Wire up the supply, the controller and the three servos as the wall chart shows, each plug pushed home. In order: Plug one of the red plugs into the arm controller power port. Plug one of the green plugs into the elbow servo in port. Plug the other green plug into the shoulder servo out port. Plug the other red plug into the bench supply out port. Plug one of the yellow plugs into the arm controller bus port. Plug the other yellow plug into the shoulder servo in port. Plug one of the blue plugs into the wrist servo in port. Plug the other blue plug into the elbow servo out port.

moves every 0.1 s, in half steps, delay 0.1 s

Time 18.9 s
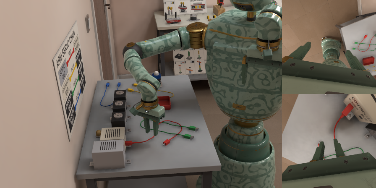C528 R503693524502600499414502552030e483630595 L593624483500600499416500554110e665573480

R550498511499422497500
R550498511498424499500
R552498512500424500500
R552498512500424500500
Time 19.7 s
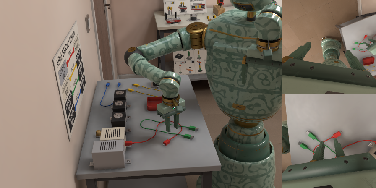C528 R525693530503600500417502444030e485634592 L593624483500600499416500554110e665572480

R564514516500434500500
R554528513500456500500
R538528510500476500500
R518514504
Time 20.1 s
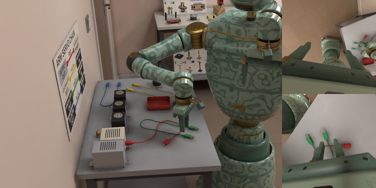C528 R537696533503600500452502412030e487639587 L593624483500600499416500554110e665572480

hold
hold
hold
R500518504500500500500
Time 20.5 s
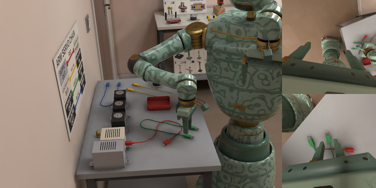C528 R540698533503600501455502411030e488640586 L593624483500600499416500554110e665572480

R502538505
R502544505
R501540503499498502500
R500522500
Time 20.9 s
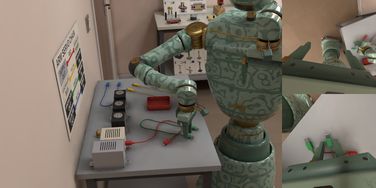C528 R540706534503600501456502410030e490645587 L593624483500600499416500554110e665573480

R500508500
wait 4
R502498501
hold
R502498501
hold
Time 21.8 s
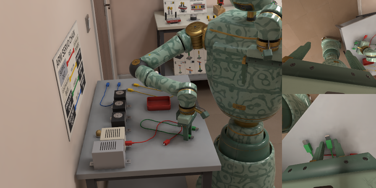C528 R540707534502600500456501410030e490646587 L593624483500600499416500554110e665573480

hold
R500498500500500500470
hold
hold
hold
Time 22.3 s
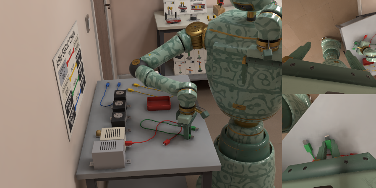C528 R540707534502600500456501410015e490646587 L593624483500600499416500554110e665572480

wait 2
R499486502500502500500
R496462503500506500500
R490440502500522500500
R482430505500548500500
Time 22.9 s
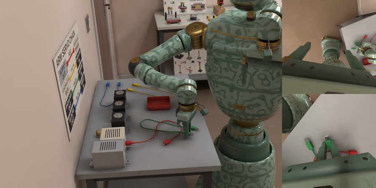C528 R539702534502600500453501412015e489644587 L593624483500600499416500554110e665573480

R471436510502566501500
R458450513503572499500
R450468516503574499500
R447482516502574501500
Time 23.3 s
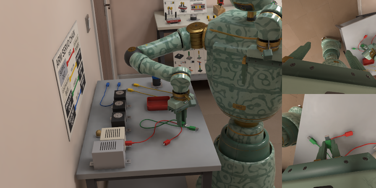C528 R532691536502600500418502443015e485633591 L593624483500600499416500554110e665573480

R447490516502574501500
R448494515500572500500
R450496516500572500500
R452498516502572501500
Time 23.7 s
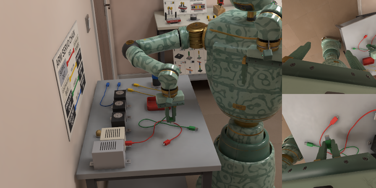C528 R521689539502600500400502493015e482628600 L593624483500600499416500554110e665573480

R450498516502574501500
R453500515502572501500
R450500516502572501500
R450500516502572501500
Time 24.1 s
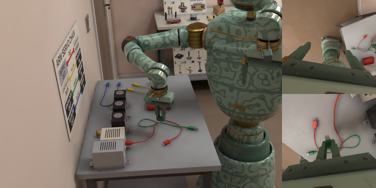C528 R510689542502600500414501551015e481625609 L593624483500600499416500554110e665573480

R447502516500572500500
R447506516500572500500
R445510517502574501500
R445518517502572501500
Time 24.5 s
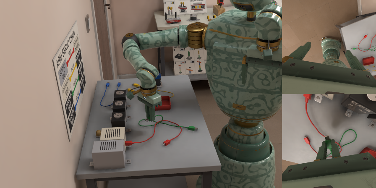C528 R500690545502600500446501584015e482624615 L593624483500600499416500554110e665573480

R447532516501568503500
R448552515501564503500
R453554510499548502500
R454542507500524500500
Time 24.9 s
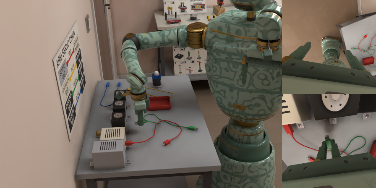C528 R487699548502600501495499600015e482626618 L593624483500600499416500554110e665573480

R463524502
R482510500
R497502501499498502500
hold
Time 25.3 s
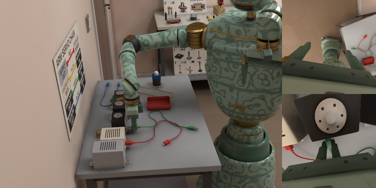C528 R483703548502600501498499600015e482628618 L593624483500600499416500554110e665573480

hold
R500498500
R496496498499500502500
R493494496498500504500
R490494497
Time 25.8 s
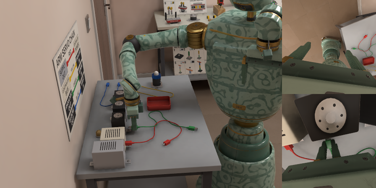C528 R482702548501600500497500600015e482627618 L593624483500600499416500554110e665573480

R489496499
R489498499
R489500499
R488500501
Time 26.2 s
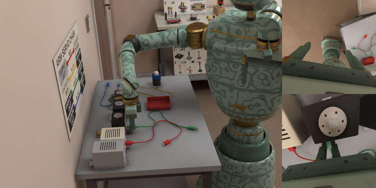C528 R480702548500600500497500600015e482627618 L593624483500600499416500554110e665572480

R488498501
R488498501
R487498500
R484498501
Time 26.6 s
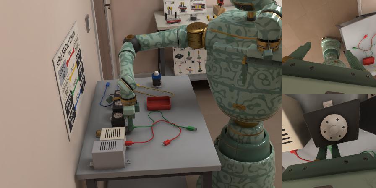C528 R478702548500600500497500600015e482627618 L593624483500600499416500554110e665572480

R484498501
R480500499
R478500500
R476500499
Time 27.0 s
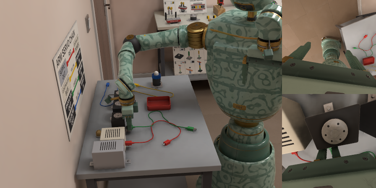C528 R477702548501600500497500600015e482628618 L593624483500600499416500554110e665572480

R478500500
R471500499
R467500499
R496502500500500504500
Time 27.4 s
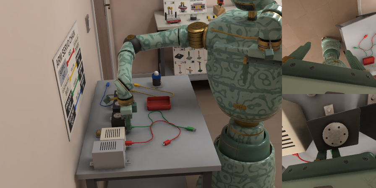C528 R476702548503600500497500600015e482628617 L594624483500600499416500554110e665573480

hold
hold
hold
hold
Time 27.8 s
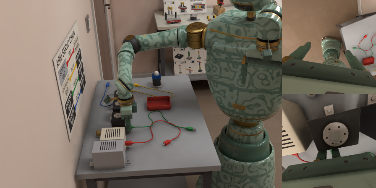C528 R476702548502600500497500600015e482628617 L593624483500600499416500554110e665573480

hold
R496500500500502504500
R497500501
hold
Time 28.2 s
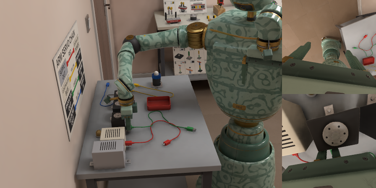C528 R476702548500600500498500600015e482628617 L593624483500600499416500554110e665573480

hold
R499498502499500502515
hold
hold
R500500500
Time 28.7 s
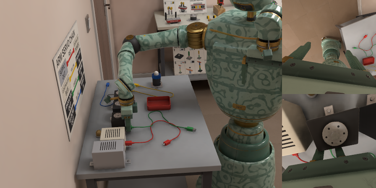C528 R476702548500600500498500600030e482627618 L593624483500600499416500554110e665572480

R506488501
R515466501
R534456499500484500500
R559466498500458500500
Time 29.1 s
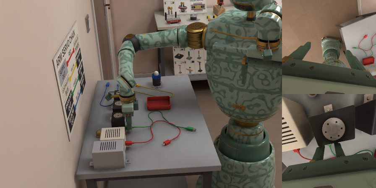C528 R478698548499600500497500600030e482626619 L593624483500600499416500554110e665573480

R572480499501438498500
R569490500499430497500
R564496500499426497500
R560498500501426498500
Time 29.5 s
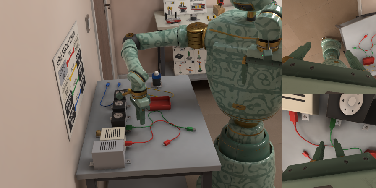C528 R493694548500600499448501585030e482626619 L593624483500600499416500554110e665573480

R556498499500426500500
R555500498500426500500
R552500499501426498500
R551500501501428498500
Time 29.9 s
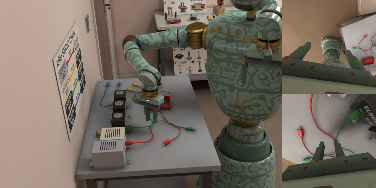C528 R505694547501600499411501546030e482628616 L593624483500600499416500554110e665572480

R551498501500428500500
R551498501500428500500
R549500500500426500500
R549500500501426498500e499504475
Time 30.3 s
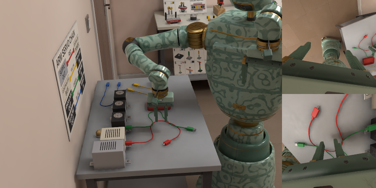C528 R514694547501600499400501500030e482629613 L593624483500600499416500554110e665572480

R551498501501428498500
R554498500500428500500
R556500499500426500500
R558500500500428500500
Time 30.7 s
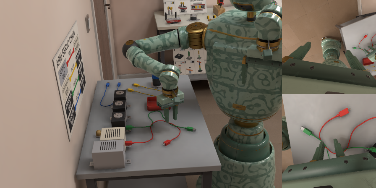C528 R525694547501600500414501449030e482631607 L593624483500600499416500554110e665573480

R563504500500428500500
R567508500498428499500
R564516500498438499500
R553528501500460500500
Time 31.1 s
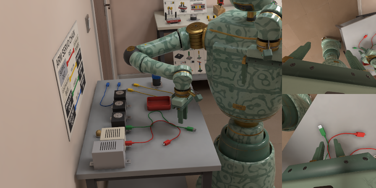C528 R540695547501600500456501410030e484636595 L593624483500600499416500554110e665573480

R535526502500480500500
R517514502
hold
hold
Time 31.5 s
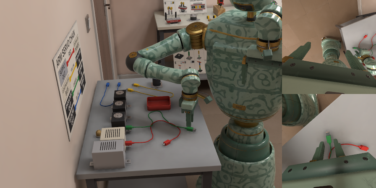C528 R544699547501600500464501407030e486639592 L593624483500600499416500554110e665573480

hold
R500518500500504500500
R500534500500506500500
R500540500500506500500
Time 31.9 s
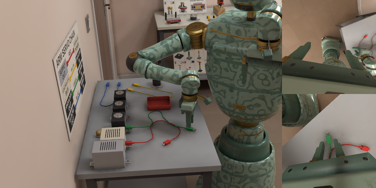C528 R544702547502600500462501407030e486640592 L593624483500600499416500554110e665573480

R500534500
R500522500
hold
hold
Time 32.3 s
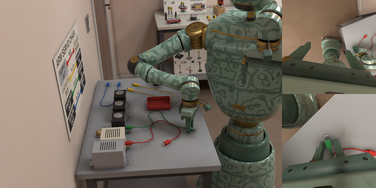C528 R544708547502600500461501408030e487645593 L593624483500600499416500554110e665573480

hold
R499498502499500502470
hold
R502500501
R502500501
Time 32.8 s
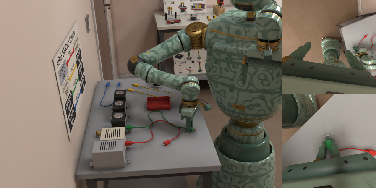C528 R544708547501600500461500408015e487645593 L593624483500600499416500554110e665573480

hold
hold
R500484500501502498500
R497458501501506498500
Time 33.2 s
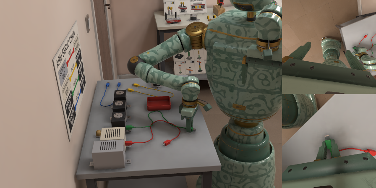C528 R544707547501600500460500408015e487645593 L593624483500600499416500554110e665573480

R487432503500522500500
R475416506500546500500
R461416507502566501500
R447430512502574501500
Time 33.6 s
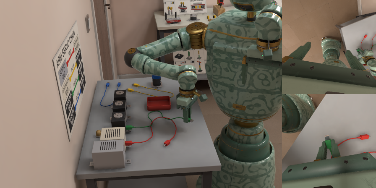C528 R539691548501600499435500424015e483632596 L593624483500600499416500554110e665573480

R436452513502576501500
R429474517500576500500
R429490521500576500500
R431498526500574500500
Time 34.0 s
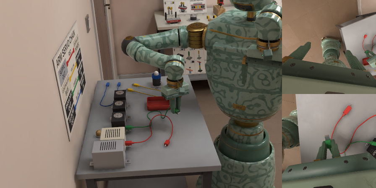C528 R525684551501600500405501469015e481625610 L593624483500600499416500554110e665573480

R437500534502574501500
R442500541502576501500
R447498545500574500500
R449498549500574500500
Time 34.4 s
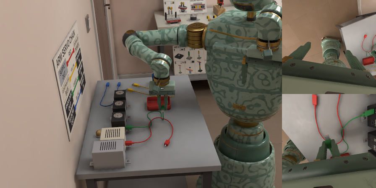C528 R512684559501600500403501524015e483622626 L593624483500600500416500554110e665573480

R450500551502574501500
R451500554502574501500
R452502557500574500500
R451506558500574500500
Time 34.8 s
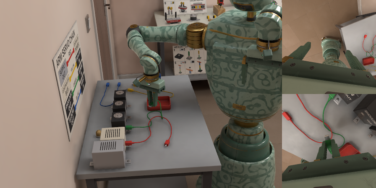C528 R503684569501600500425501566015e486621637 L593624483500600500416500554110e665573480

R449514558502574501500
R449526559502576501500
R451546554502570501500
R454570544500564500500
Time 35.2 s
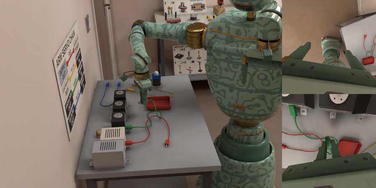C528 R491691582501600500476500597015e494618653 L593624483500600499416500554110e665573480

R456572530499546502500
R456552516499522502500
R466526506
R482508500
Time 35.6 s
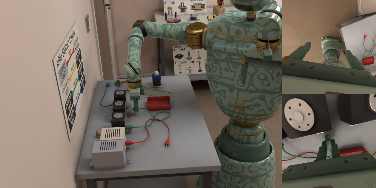C528 R483702586501600500498500600015e494619653 L593624483500600499416500554110e665573480

hold
hold
R502500501
R498500499501500503500
R495498497501500507500
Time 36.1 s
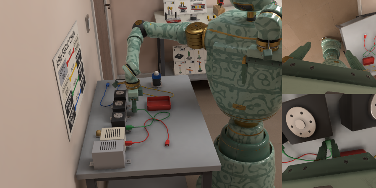C528 R482702586501600500497500600015e494619652 L593624483500600499416500554110e665573480

R491498496
R490498497
R489498499
R488498501499500502500
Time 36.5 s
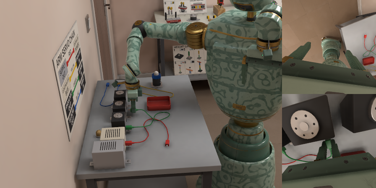C528 R480702585498600500497500600015e493619651 L593624483500600499416500554110e665573480

R487500500
R488500501
R489498499
R487498500
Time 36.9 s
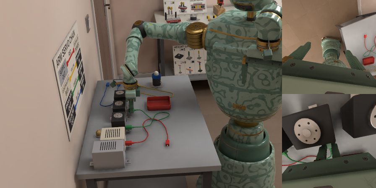C528 R478702585497600500497500600015e493619651 L593624483500600499416500554110e665573480

R484498501
R484498501
R482498500
R478498500
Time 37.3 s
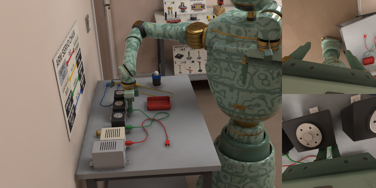C528 R476702585499600500497500600015e493620651 L593624483500600499416500554110e665573480

R476498499
R478498500
R473500500
R497502501500500500500
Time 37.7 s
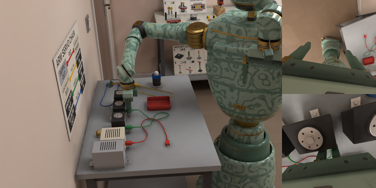C528 R475702585500600500497500600015e493620650 L593624483500600499416500554110e665573480

R497500501500500504500
hold
R496500500
hold
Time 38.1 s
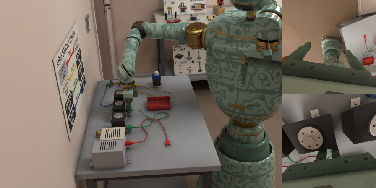C528 R475702585499600500497500600015e493620650 L593624483500600499416500554110e665573480

hold
R497498501500500504500
hold
hold
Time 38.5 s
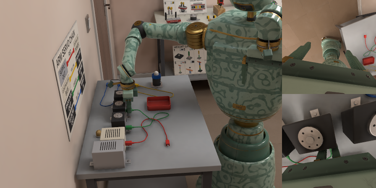C528 R475702585498600500497500600015e493619651 L593624483500600499416500554110e665573480

hold
R500500500500500500500
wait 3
R500500500500500500515
hold
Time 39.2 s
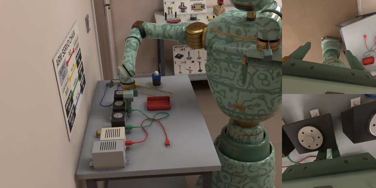C528 R475702585498600500497500600020e493620650 L593624483500600499416500554110e665573480

hold
R502498501
R502488501
R504466502
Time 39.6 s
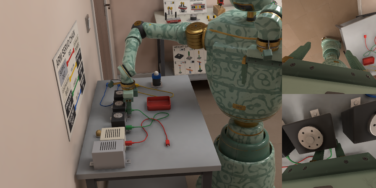C528 R475702585498600500497500600030e493619651 L593624483500600499416500554110e665573480

R512450490499494502500
R525446468500480500500
R540456442501462498500
R550476425501448498500
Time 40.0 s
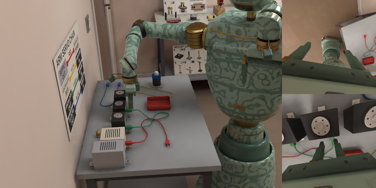C528 R479692581497600500488500599030e493619651 L593624483500600499416500554110e665573480

R558492415501440498500
R558498415501436498500
R556500414501432498500
R555500416501430498500
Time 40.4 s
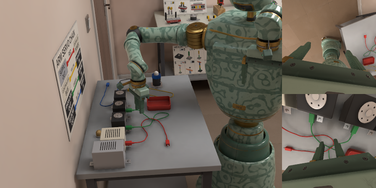C528 R492691561499600499441500581030e485624633 L593624483500600499416501554110e665573480

R557500416501430498500e480514405
R557498416500432500500
R557498416500432500500
R557502416501434498500
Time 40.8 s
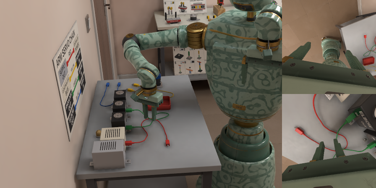C528 R503691544499600500409500542030e482627613 L593624483500600499416501554110e665573480

R558508415501438498500
R556520418501444498500
R548532430498454499500
R532542453498472499500
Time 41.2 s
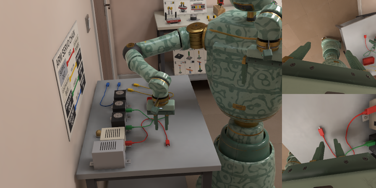C528 R513694528501600501400501505030e483630596 L593624482500600499416500554110e665573480

R517540475497488501500
R507522490
hold
hold
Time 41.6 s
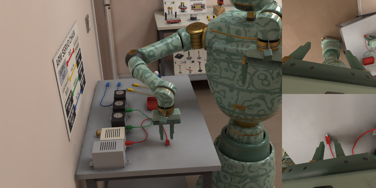C528 R517700523500600500400500496030e486636589 L593624483500600499416500554110e665573480

R499500502
R501506503
R502518505500502500500
R504530506500504500500
